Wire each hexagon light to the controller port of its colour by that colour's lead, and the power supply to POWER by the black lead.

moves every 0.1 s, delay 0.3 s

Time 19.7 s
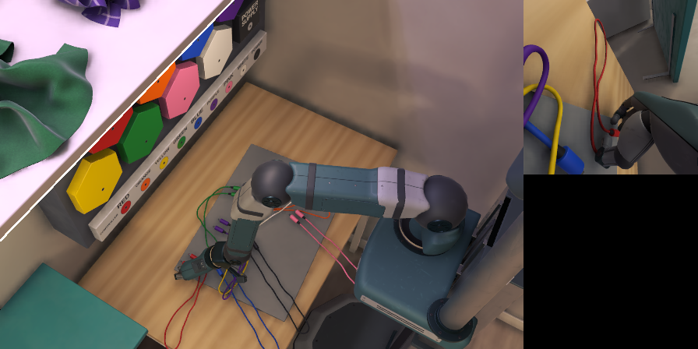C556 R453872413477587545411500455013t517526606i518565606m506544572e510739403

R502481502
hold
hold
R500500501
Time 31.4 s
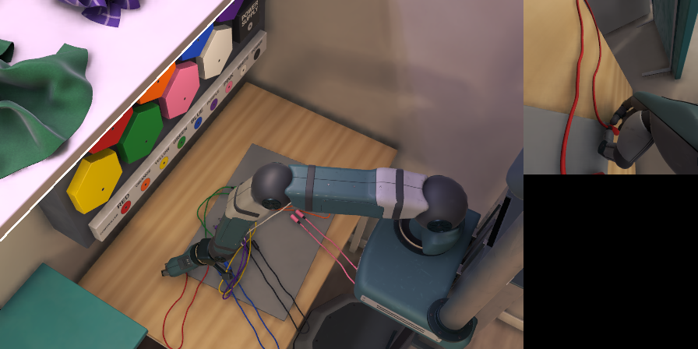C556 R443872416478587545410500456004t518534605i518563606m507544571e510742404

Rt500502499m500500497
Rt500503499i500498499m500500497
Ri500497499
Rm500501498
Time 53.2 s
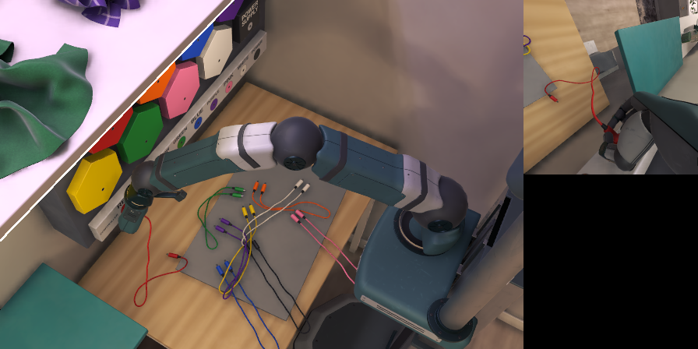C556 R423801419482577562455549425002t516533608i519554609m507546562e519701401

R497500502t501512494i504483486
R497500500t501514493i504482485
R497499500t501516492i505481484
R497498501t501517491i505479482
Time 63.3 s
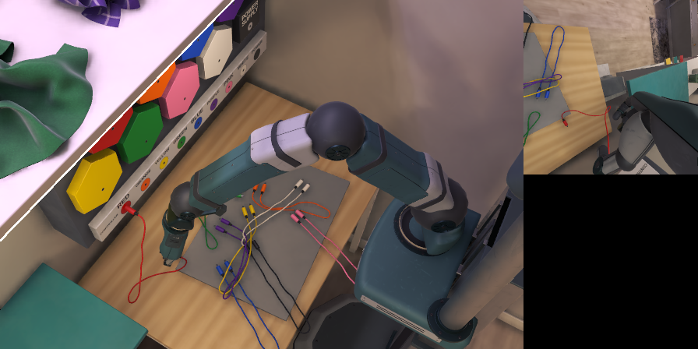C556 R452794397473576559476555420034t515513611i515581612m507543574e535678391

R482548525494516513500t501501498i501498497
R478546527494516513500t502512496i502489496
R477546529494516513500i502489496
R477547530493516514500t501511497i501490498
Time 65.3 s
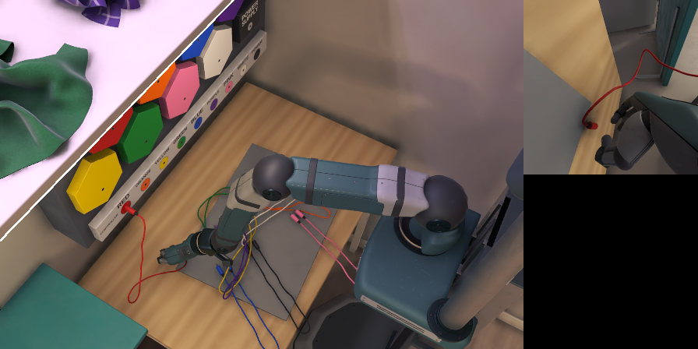C556 R439864425465574557415500447014t517526606i517568608m506543574e510739407

R499515501
R500511500
R500506499
R500503499
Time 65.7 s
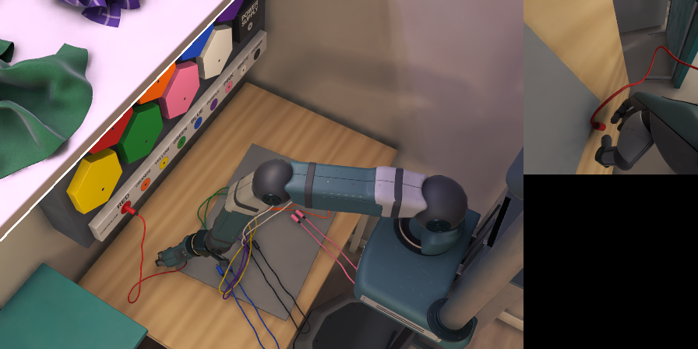C556 R436870426467574558417506445014t517526607i517568608m506543574e510745408

hold
hold
Rt500503500i500498500
Rt500505500i500495500
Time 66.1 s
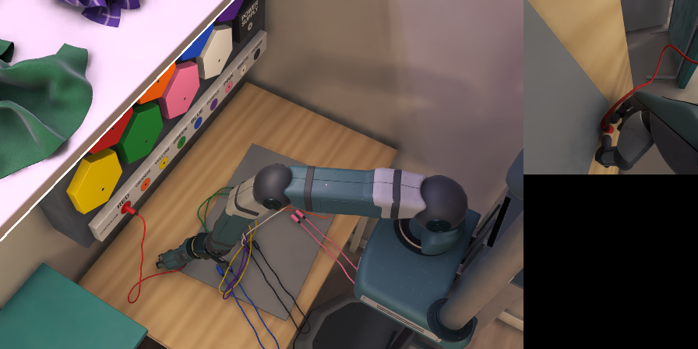C556 R436873426467574558417506445014t517526607i517568608m506543574e511749407

hold
Ri501495500
Ri501495500
Rt500501500i501495500
Rt500502500i500495500
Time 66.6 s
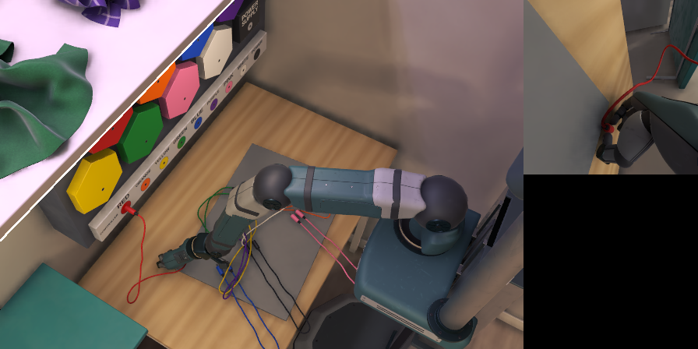C556 R436873426467574558417506445008t517530607i518564608m506543574e511749407

Rt500503500i500499500
Rt500500499i500499499
Rt501502498i501497498m500500498
Rt501503498i501495497m500500497
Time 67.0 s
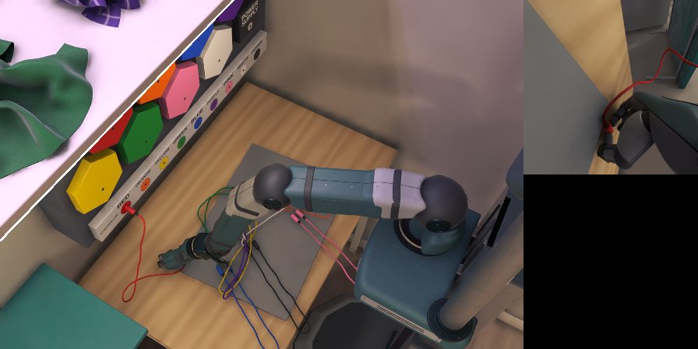C556 R436873426467574558417506445004t517532607i518560608m506543574e511749407

Rm500500497
Rt500504498i500495498m500500497
Rt500504499m500500497
Rm500500497
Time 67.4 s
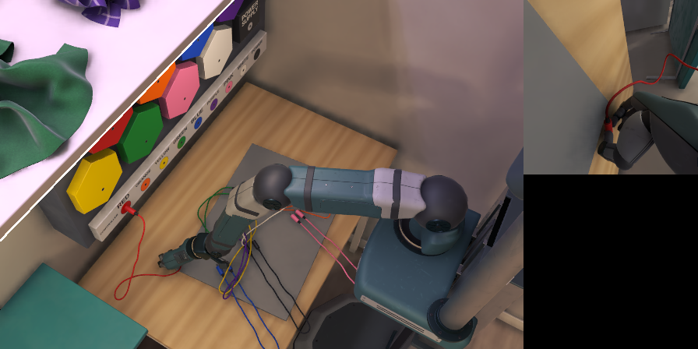C556 R436873426467574558417506445002t518533605i519558607m506543572e511749407

Ri501495498m500500497
Rt500504498m500500497
Ri501494498m500500497
hold
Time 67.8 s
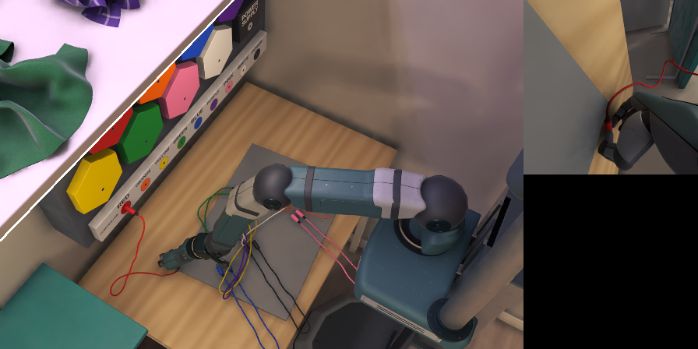C556 R436873426467574558417506445001t518534606i518558607m506543568e511749407

R500500501i501495498m500500497
R500494500m500501498
R500487497t500502499i501496498
R501487485497499499500i501497498m500501501
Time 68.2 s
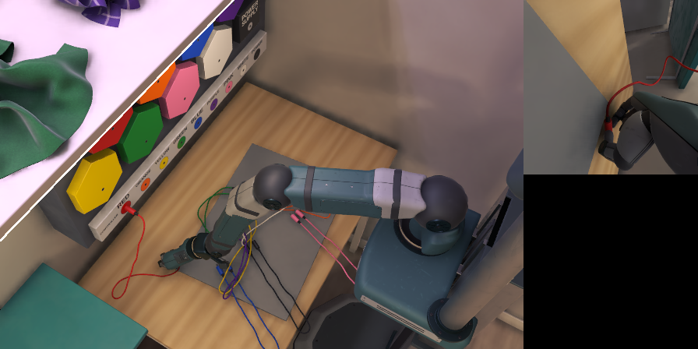C556 R436873425467574558417506445001t518534606i518557608m506543565e511749407

R503493473495499498500i500497498m500500502
R503498466494499498500
R502499463493500499500m500500502
R503500462493500498500
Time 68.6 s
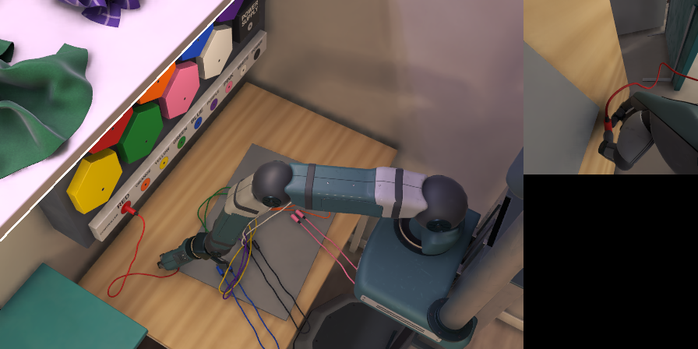C556 R437869423467575557417506444002t518534606i519557608m506544564e510744406

R503500463493499498500
R503502464494499498500
R503504467494500498500
R502508478496500499500
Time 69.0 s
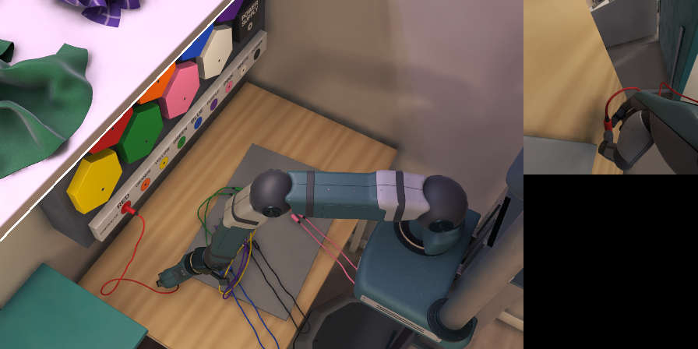C556 R438869406469582548418502443002t518534606i518558608m506544566e509741399

R501512491
R500510497
hold
hold
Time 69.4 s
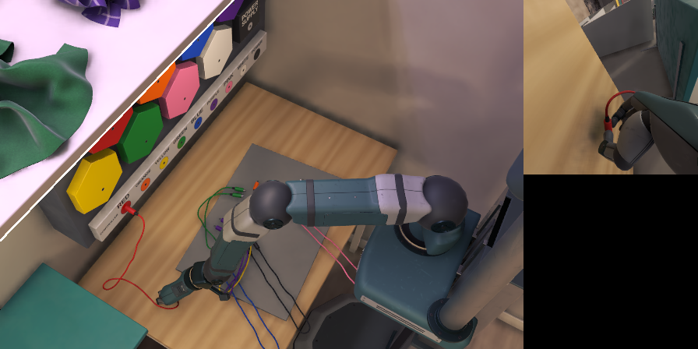C556 R439871395470586542418500443002t518534606i518558608m506544566e509742392

Ri501496498
Ri501497498
Rt500501500i500499500
Rt500499500i500501500
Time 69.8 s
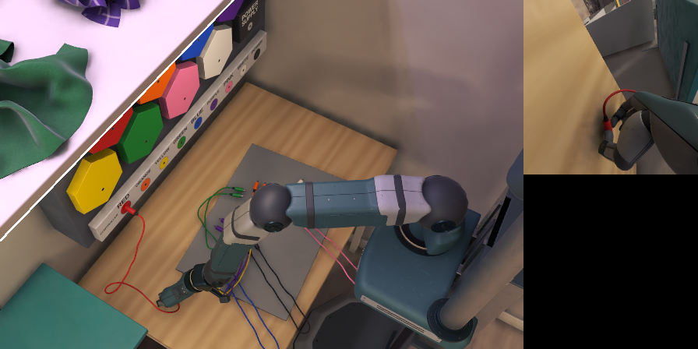C556 R439873394470586542418500442002t518534606i518558608m506544566e509744392

Rt500497500i499503500
Rt500494502i499505500
Rt500494500i499507500m500499503
Rt500498500m500498504
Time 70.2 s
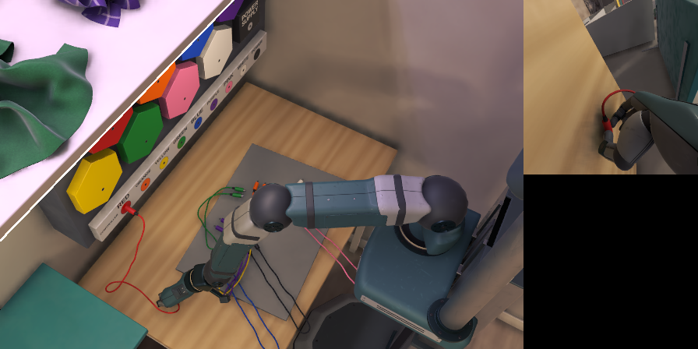C556 R439873394470586542418500442003t518533606i518558608m506544566e509744392

Rt500500499i500503500m500500506
Rm500500505
R502500497500500500500
R505501494500499500500m500500502
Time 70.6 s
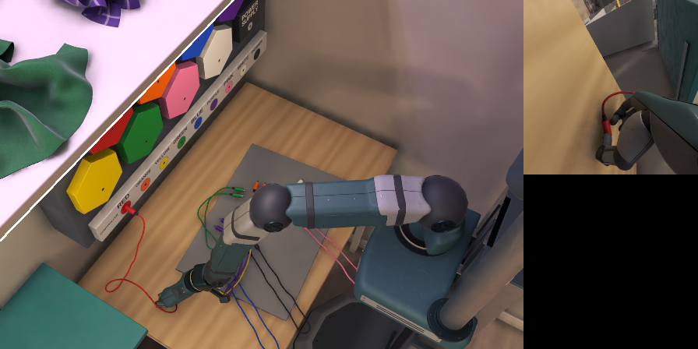C556 R439873394470586542418500442011t518528607i517565608m506543569e509744392

R505502493
R504503495500499500500
R502502497
hold
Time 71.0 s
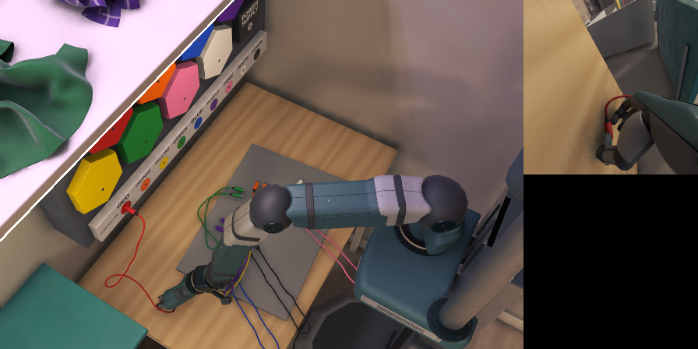C556 R441874392470586542419500442011t518529606i518566608m506543574e509744391

hold
Ri500499500
hold
hold
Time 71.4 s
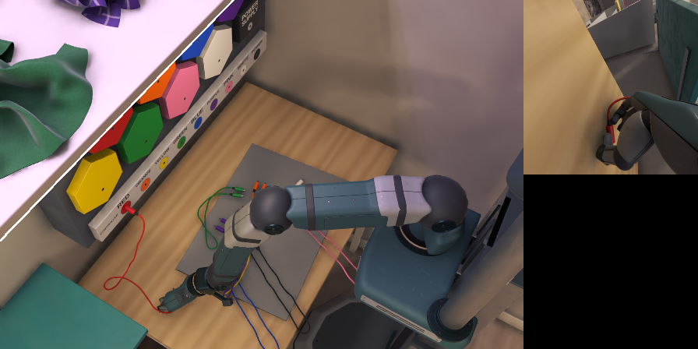C556 R441874391469586541419500441010t518529606i518565608m506543574e509744390

Rt500505500i500495500
hold
hold
Ri501495500
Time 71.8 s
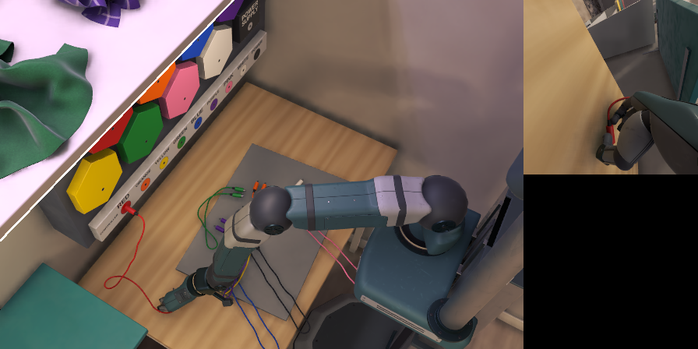C556 R441874391469586541419500441010t518529606i518565608m506543574e509744390

hold
Rt500498500i500499500
Rt500502498i500497498m500500499
Rt501506497i501494497m500500497
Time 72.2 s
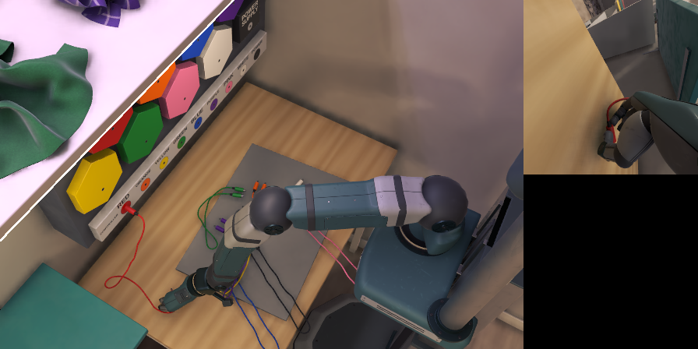C556 R441874391469586541419500441003t518533606i518560608m506543574e509744390

Rt501508496i502492496
Rt501506498i501494498m500500497
Rm500500497
Rt500505498i500495499m500500497
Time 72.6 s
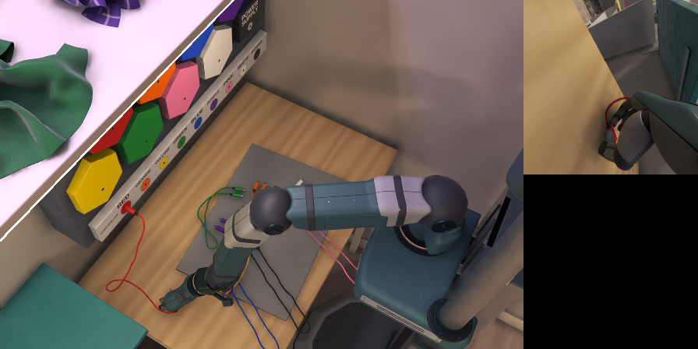C556 R441874391470586541419500441002t517534605i519558606m506543572e509744390

Rt501506498i501494498m500500497
Rt501507497i501493497m500500497
Rt501509496i501492496m500500497
R500500500t502511495i502490495m500500497
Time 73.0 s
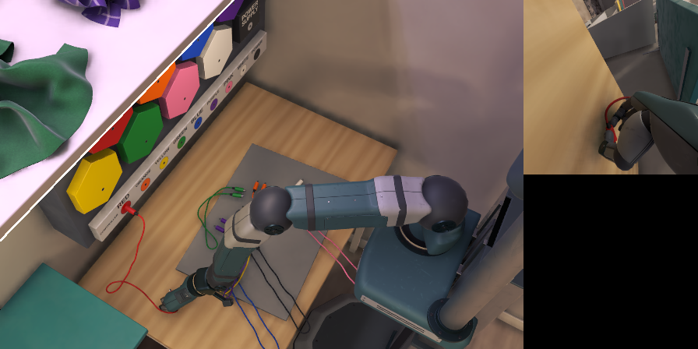C556 R441874391470586541419500441001t517534606i518558607m506543569e509744390

R502496499t502518490i503484490m500501498
R506489497500499500500t502517490i503484491m500501498
R516481491500498500500t502513493i502488494m500501498
R525477485500497500500t502510495i501491495m500501498
R530474483500496500500t502511495i501490495
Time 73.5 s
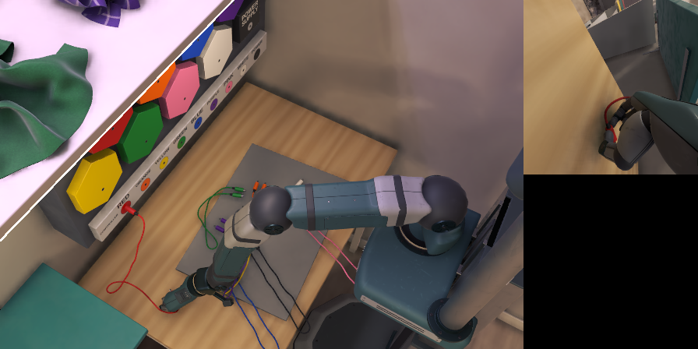C556 R442873391470586541419500441001t517534606i519557607m506544565e509743390

R532471483501495500500t502513493i500488493
R531465485502495499500t502515492i500487492
R529459488503494498500t503517491i501485490
R523450494505494497500t503519489i502483488
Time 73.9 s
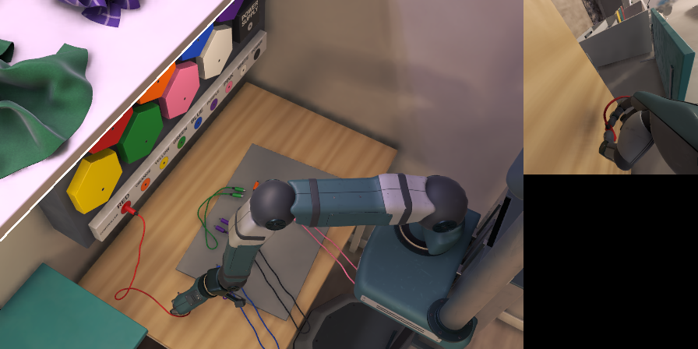C556 R451864385468586540422500438001t517534606i521557608m506545562e510731387

R517443502506493497500t504520488i502481487
R512439507508493496500
R509437510509493495500
R508436512509493495500
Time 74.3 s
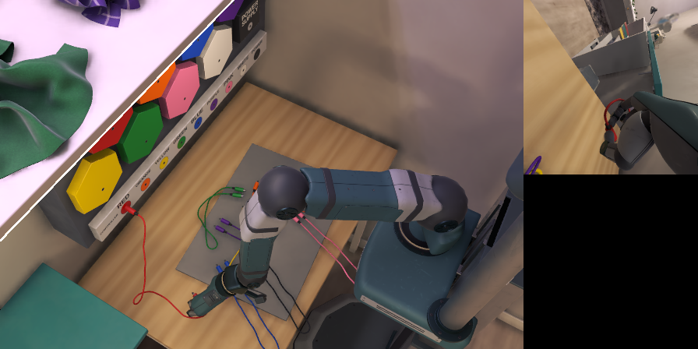C556 R463846380466585541428504431001t516535607i519557609m506545562e514712383

R508436513508493495500
R508435513508493495500
R507435513508493495500
R507436513508492495500
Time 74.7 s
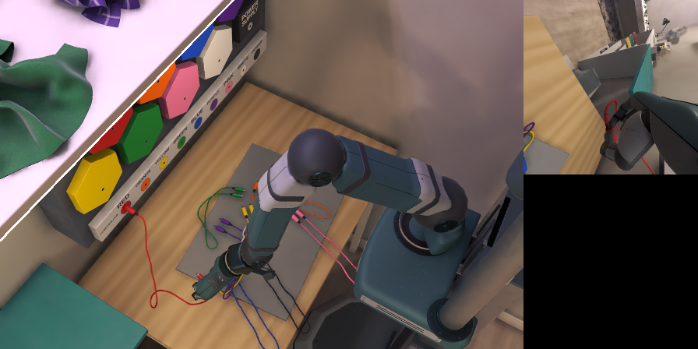C556 R468820384465581547436517425001t516535607i518557609m506545562e528686385

R507436513508492495500
R508435513508492495500
R508434513507492495500
R507435513507493495500
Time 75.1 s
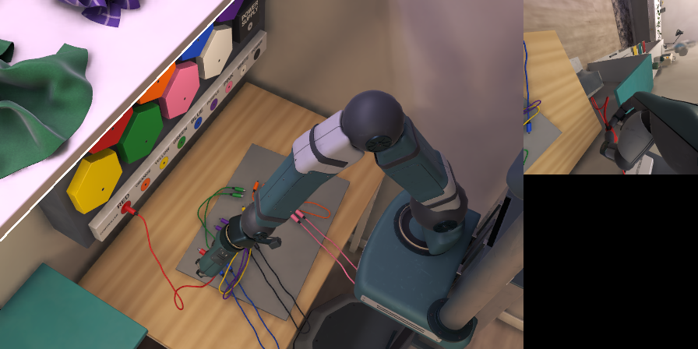C556 R471792388465577553446530421001t516535607i518557609m506545562e550667389

R506435514507493494500
R502437516506493494500
R494440520506495495500
R480450525505498496500
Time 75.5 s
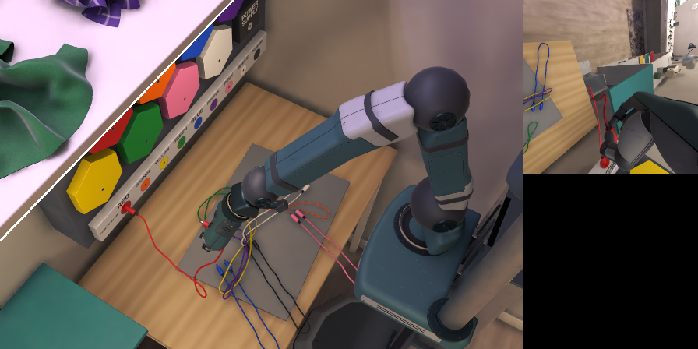C556 R475765393463574557458541419001t516535607i518557609m506545562e572657392

R467462530503501497500
R457478532502503498500
R453489532501504499500
R452494532500505500500
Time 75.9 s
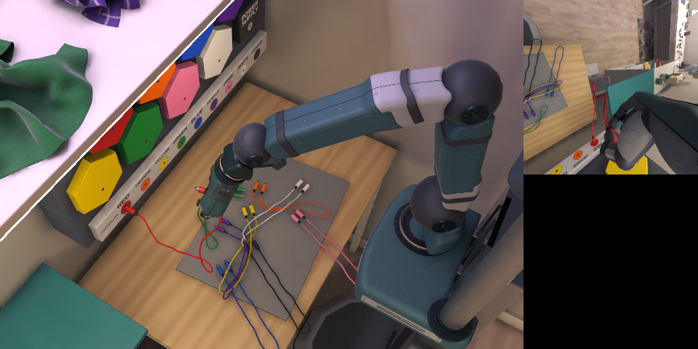C556 R474742399463572559467550420001t516535607i518557609m506545562e580655393

R453496531500505501500
R453496530500505501500
R455496528500504501500
R463497524500503501500
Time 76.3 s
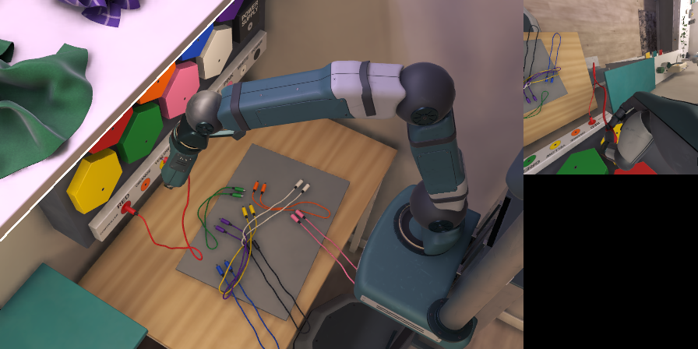C556 R454733413469572563465553423001t516535607i518557609m506545562e563660396

R473498517
R486498509
R496499503500500501500
Rt504519488i504483488
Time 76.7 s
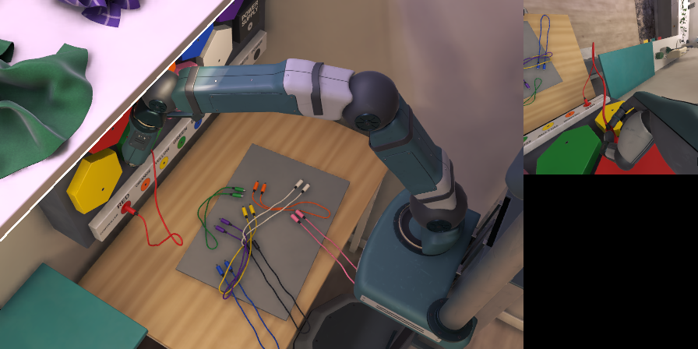C556 R435732424474572565460553425001t516535607i518557609m506545562e545670400

Rt503515491i503486491
Rt503510494i502490494m500500499
R498497500500500501500
R496493499500501502500
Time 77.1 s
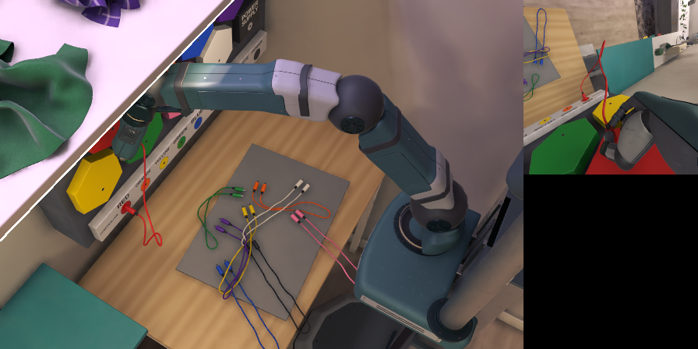C556 R431732426473571565459553426001t516535607i518557609m506545562e541673401

R496494499m500500501
hold
hold
hold
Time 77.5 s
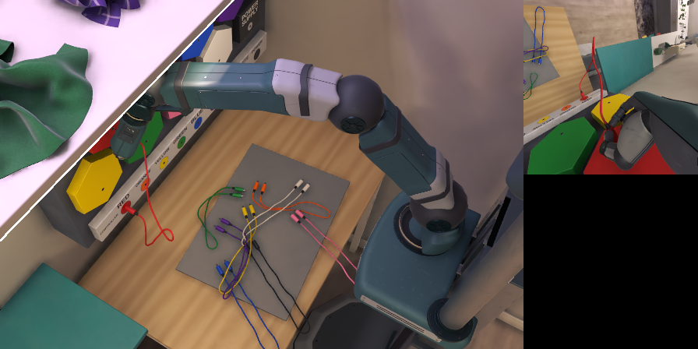C556 R430730426473571565458552426001t517535606i518557608m506545561e541673401

hold
hold
hold
hold
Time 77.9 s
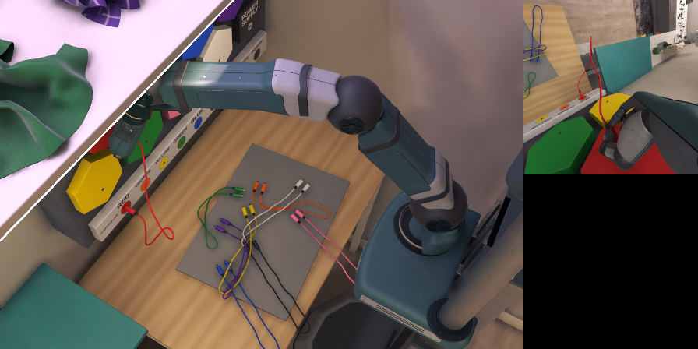C556 R430730426473571565457552426001t517535606i518557608m506545562e541673401

hold
Rt501510496
hold
hold
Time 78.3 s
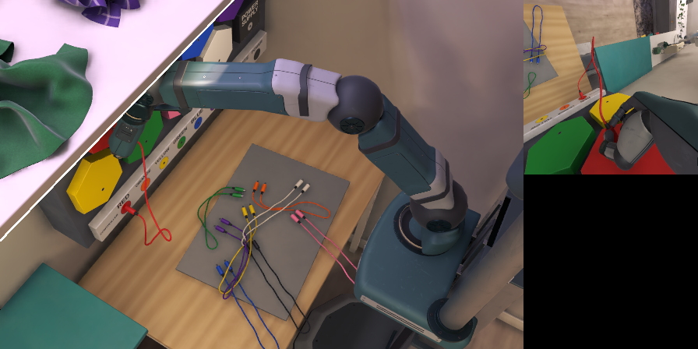C556 R430730426473571565457552426001t517535606i518557608m506545562e541673401

hold
R501502502501498498500
R501505503501497496500
R501504502501498497500
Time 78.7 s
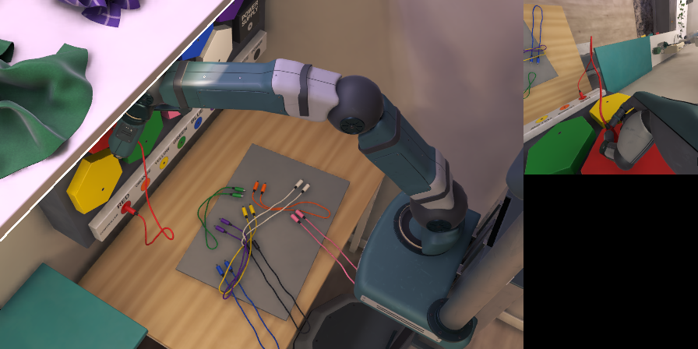C556 R430730426473571565457552426001t517535606i518557608m506545562e541673401

R500501501
hold
hold
hold
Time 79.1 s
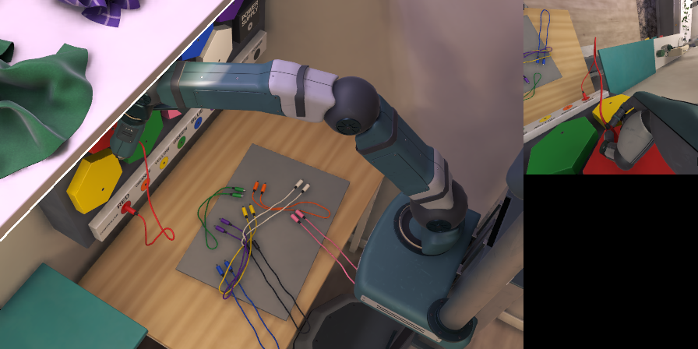C556 R430731427473571565461554425001t517535606i518557608m506545562e540674402

hold
hold
hold
hold
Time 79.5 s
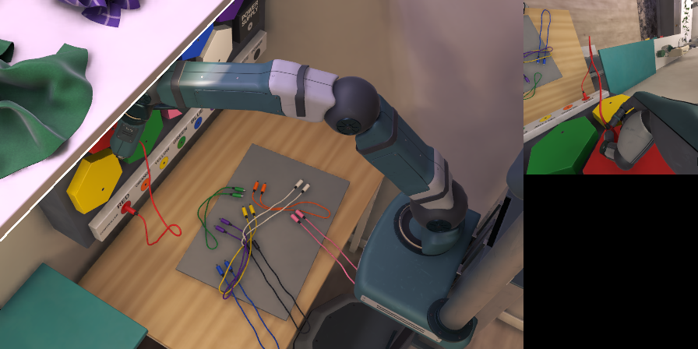C556 R430731427473571565462554425001t517535606i518557608m506545562e540674402

hold
hold
hold
hold
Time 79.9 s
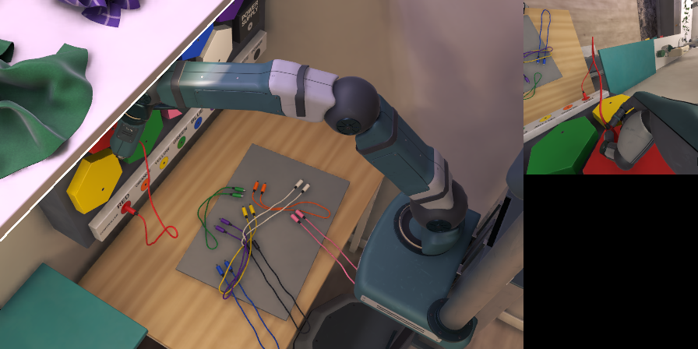C556 R430731427473571565462554425001t516535606i518557608m506545562e540674402

R500500500499502502500
R500500500499504503500
R499499501
R499500501500501501500
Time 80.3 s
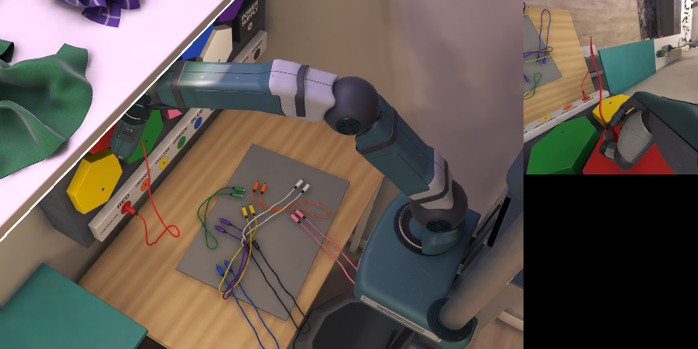C556 R430731427473571565461554425001t516535607i518557608m506545562e540674402

R498501501
R498500502
R498499502
R498500502t501509495
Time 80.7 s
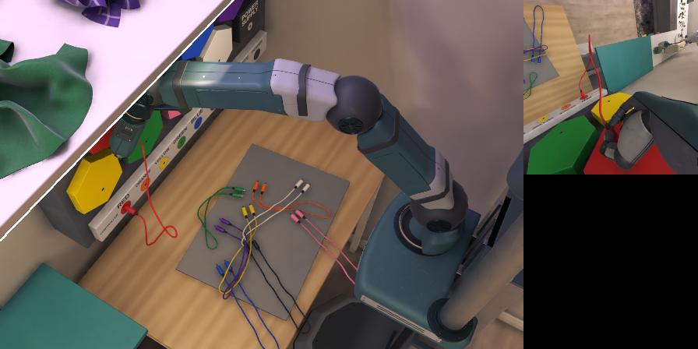C556 R430731427473571565457552426001t516535607i518557608m506545562e540674402

R498501501
R498501500
R498500500
R498498500t501510495i502489494
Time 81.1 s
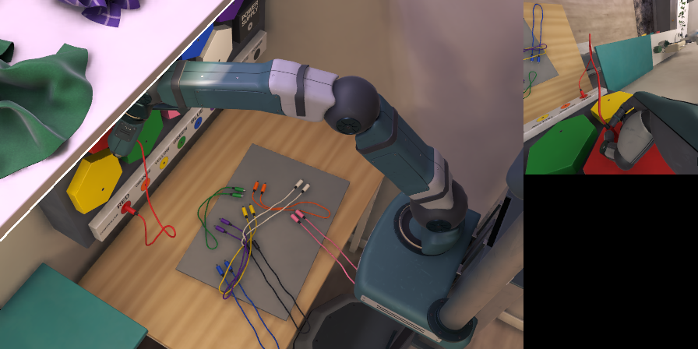C556 R429731428473571565457552426001t516535606i518557608m506545562e540674402

R498497500t501512494i503488493
R497496499t501514492i503486491
R497495499t502516491i504484489
R496494499t502518490i504483488
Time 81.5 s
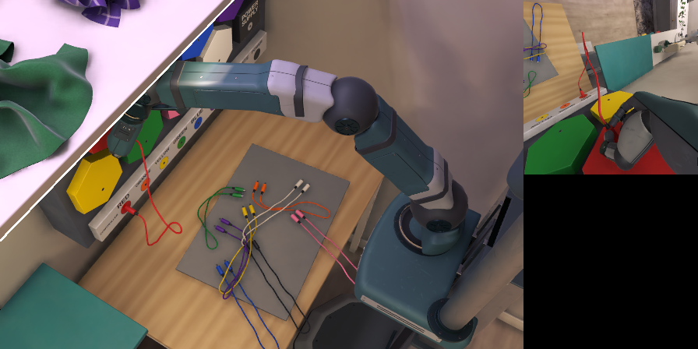C556 R428731428473571565457552426001t516535606i518557608m506545562e539675402

Rt502520488i504481486
hold
hold
hold
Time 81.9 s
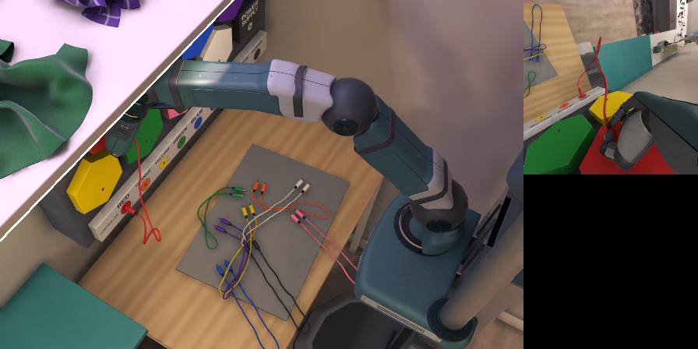C556 R428730427473571565457552426001t516535606i518557608m506545562e538675402

hold
hold
hold
hold
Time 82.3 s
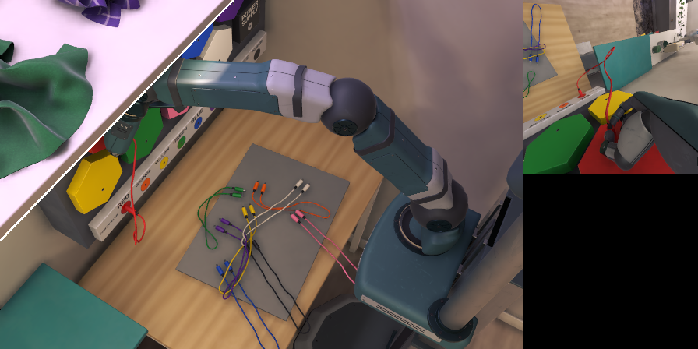C556 R428729427473571565457552426001t516535606i519557608m506545562e538675402

hold
hold
hold
hold
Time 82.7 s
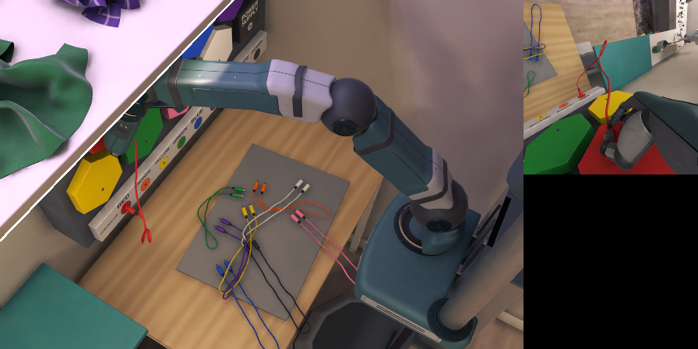C556 R428729427473571565457552426001t516535606i519557608m506545562e538675402

R497499501
R496500502500501501500
R494500503
R493500504500501502500
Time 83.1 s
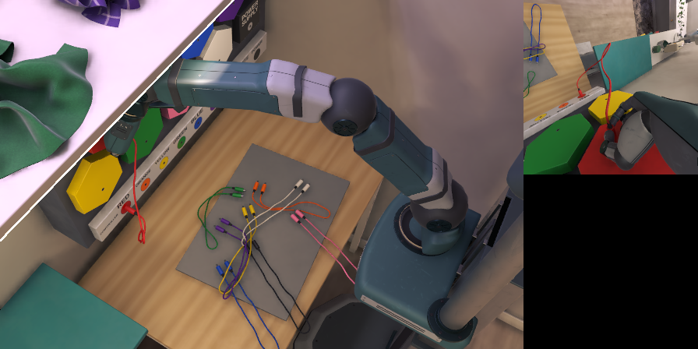C556 R428729427473571565457552426001t516535606i519557608m506545562e538675402

hold
hold
R497500502
hold
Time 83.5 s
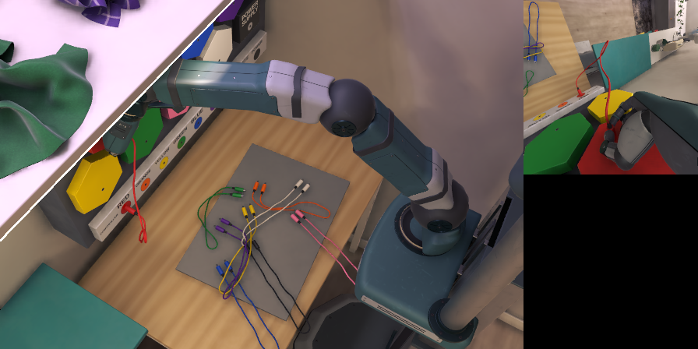C556 R427729428473571565455551426001t516535606i519557608m506545562e538676402

hold
R498500501
R500500500t501514492i502485490
Rt501505498i501494497
Rt500499500i500501500
